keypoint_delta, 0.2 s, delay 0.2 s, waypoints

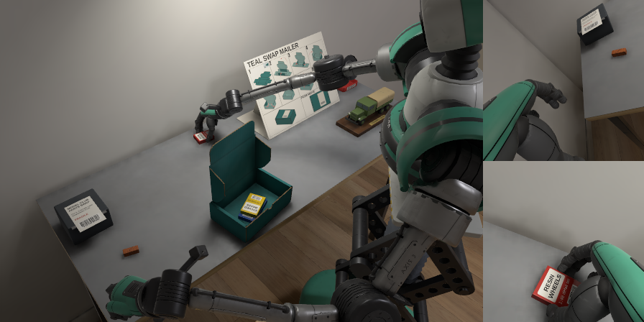R -140 901 1195, -24 96 -13, -55 -2 83, 46, tips 15 16 124, 23 78 125, 6 77 125, -10 40 64, -21 39 57. L -206 757 412, -8 100 5, 87 9 -49, 81, tips 15 1 124, 24 -95 125, 7 -95 125, -10 -40 66, -21 -39 60. Base. Camera 919, 0 65 76, 100 0 0

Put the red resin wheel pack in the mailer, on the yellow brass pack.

R503472499491500513508501487t500511499i499494500m500493499r500500496l500501497 L500500500496499502504500497t500499500i500500500m500500500r500500500l501500500 B500500500
